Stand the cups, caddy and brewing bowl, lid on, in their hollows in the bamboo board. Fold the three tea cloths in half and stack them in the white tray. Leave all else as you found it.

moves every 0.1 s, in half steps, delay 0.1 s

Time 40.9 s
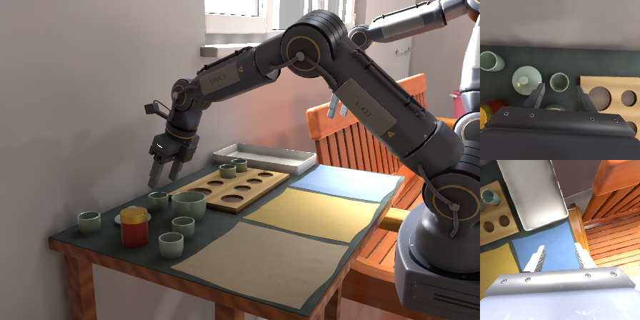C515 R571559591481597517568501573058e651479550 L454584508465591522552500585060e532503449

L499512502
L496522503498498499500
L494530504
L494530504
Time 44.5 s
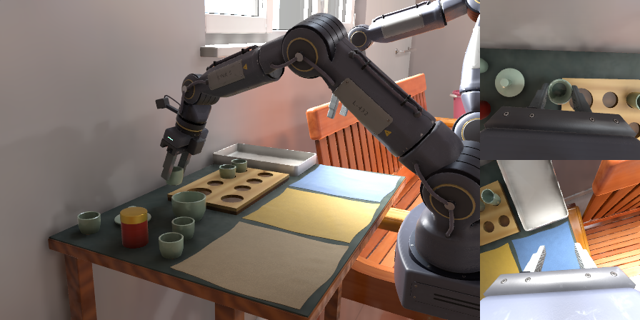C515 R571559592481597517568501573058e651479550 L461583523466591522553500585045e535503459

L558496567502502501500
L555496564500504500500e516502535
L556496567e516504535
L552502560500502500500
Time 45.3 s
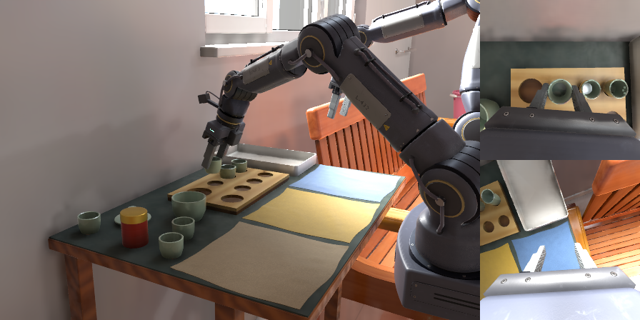C515 R571559592481597517568501573058e651479550 L481585548466591523556500583045e542505473

L502520501
L501510498
hold
hold
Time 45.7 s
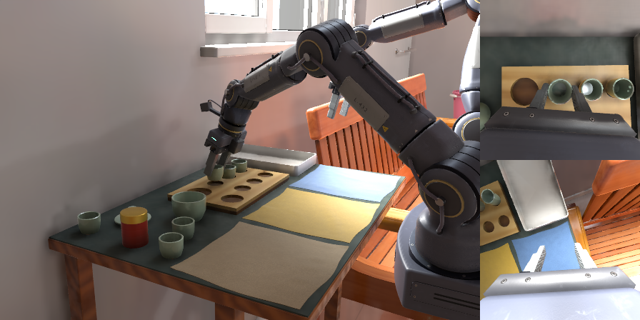C515 R571559592481597517568501573058e651479550 L482590548466591523556500583045e541506474

hold
hold
hold
L500498496
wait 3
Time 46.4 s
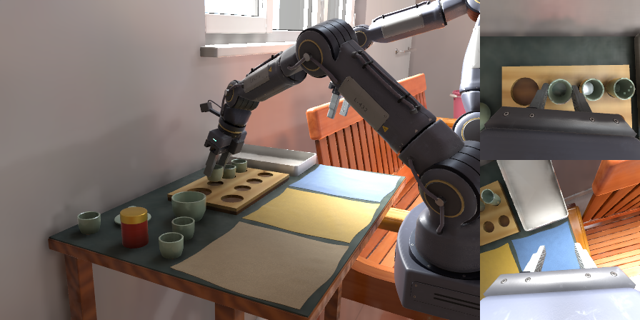C515 R571559592481597517568501573058e651479550 L481590548466591523556500583045e541506474

hold
L500500500
L500504500
L500508500
L501508498
L501508498
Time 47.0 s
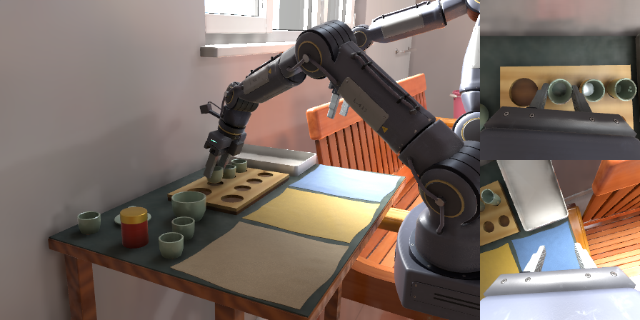C515 R571559592481597517568501573058e651479550 L481591548466591523556500583045e541507475

L501506498
L501506498
L501506498
L502508496
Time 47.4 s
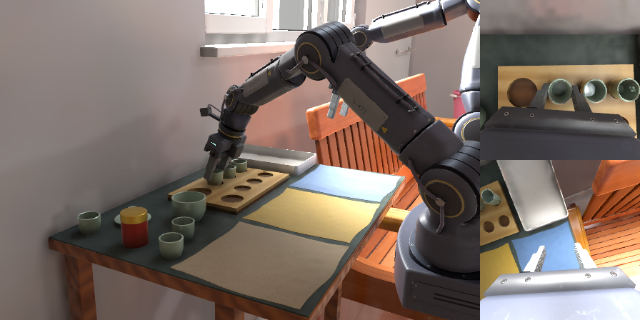C515 R571559592481597517568501573058e651479550 L481593548466591523556500583045e541507475

L501506498
L501506498
L503506499
L501498498
hold
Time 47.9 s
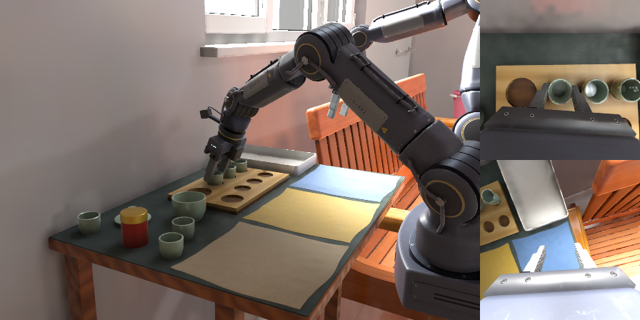C515 R571559591481597517568501573058e651479550 L481594548466591523556500583045e540507475

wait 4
L501498498500500500510
hold
hold
L503498499
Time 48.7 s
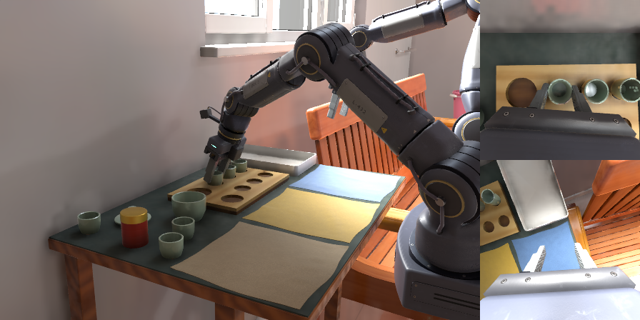C515 R571559592481597517568501573058e651479550 L481594548466591523556500583045e540508475

hold
hold
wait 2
L503490495
L505480494
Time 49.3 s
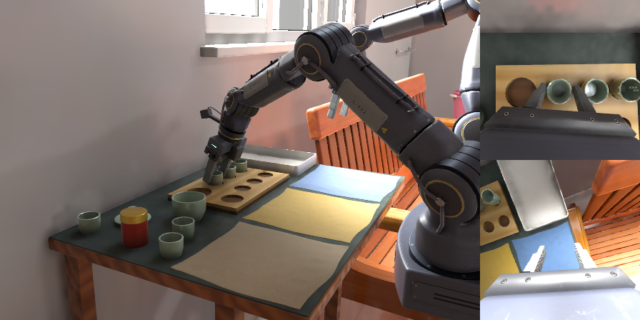C515 R571559592481597517568501573058e651479550 L481594548466591523556500583055e541507475

L512462490
L513450487
L505444473
L485450459502498501503
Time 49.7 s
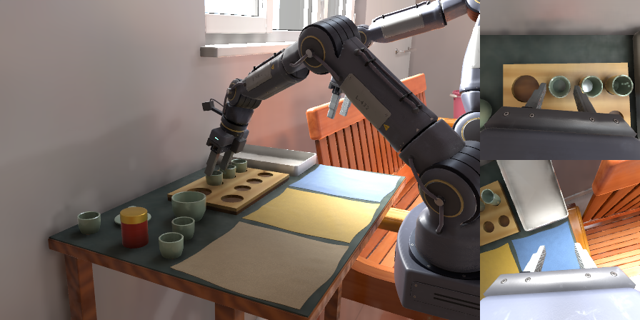C515 R571559592481597517568501573058e651479550 L484586546466591523556500583055e543502471

L458466441502496501500
L437482430500494500504
L426490424499494502500
L424490424499494502500
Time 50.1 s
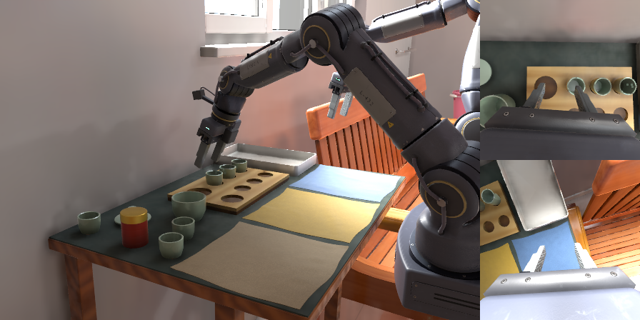C515 R571559592481597517568501573058e651479550 L474580534465591522554500584059e540500462

L425490422501492503500
L425490422502492501500
L426494420502494501503
L426500420502494501500
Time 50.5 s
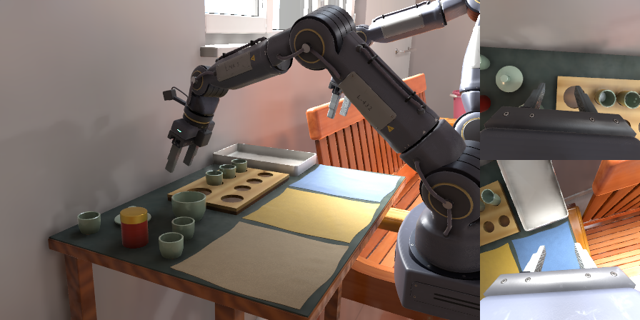C515 R571559592481597517568501573058e651479550 L458578518463591521549500587062e534502454

L430504417499492502500
L433508419499492502500
L436512418501494503500
L437514416502494501500
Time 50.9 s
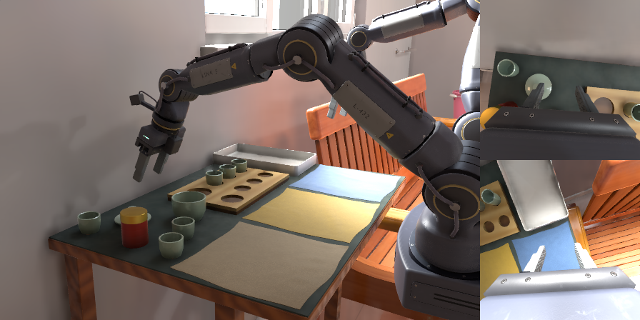C515 R571559591481597517568501573058e651479550 L443579501462590519545500589062e528507447

L437514416501492503500
L440514420499492502500
L447514428499494502500
L457510443502496501500
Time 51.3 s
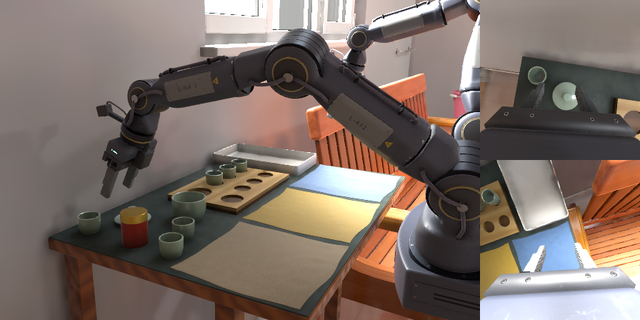C515 R571559591481597517568501573058e651479550 L429583484460590517540500592062e522514442

L472506459502496501500
L484502474
L494500490
hold
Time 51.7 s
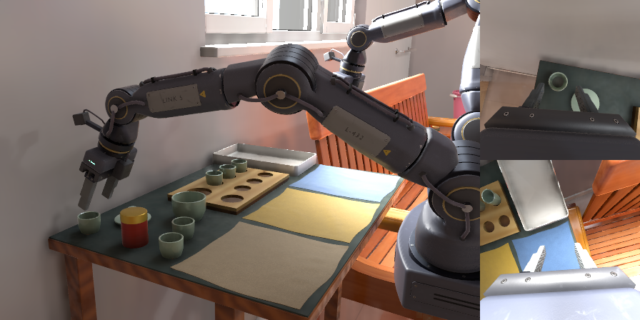C515 R571559591481597517568501573058e651479550 L424584476459590517538500592062e520517440

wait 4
L502498501
hold
hold
hold
L500504500
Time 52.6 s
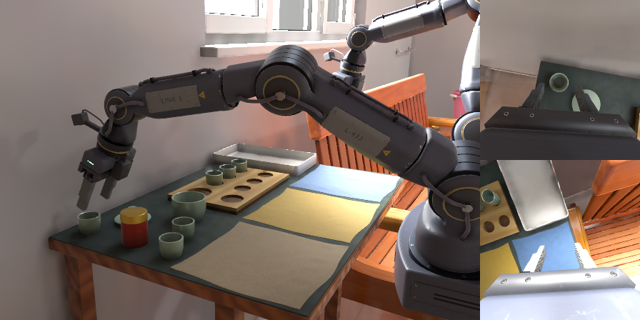C515 R571559591481597517568501573058e651479550 L424584476459590517538500592062e520517440

L499512502
L496522500
L493528501498498499500
L492528503
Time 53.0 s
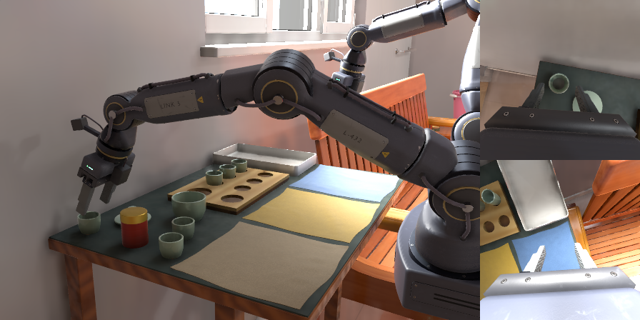C515 R571559591481597517568501573058e651479550 L422589477459590517538500593062e519520441

L491526504
L490524502
L492522503
L494518504
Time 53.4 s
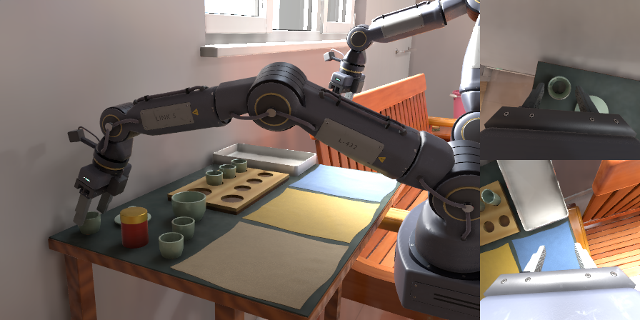C515 R571559591481597517568501573058e651479550 L420594478460590516538500593062e516525443

L495512502
L497506501
hold
hold
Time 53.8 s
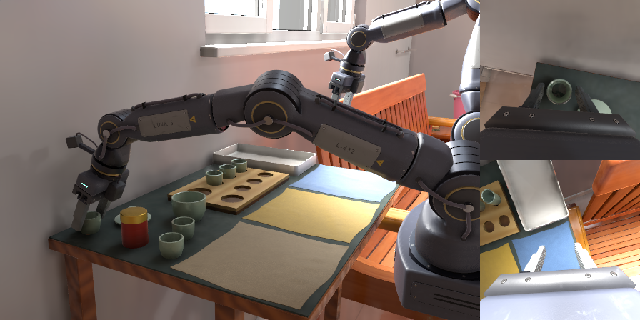C515 R571559591481597517568501573058e651479550 L419596478460590516538500593062e516528443

hold
L503498499500500500495
hold
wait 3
L502498501500500500495
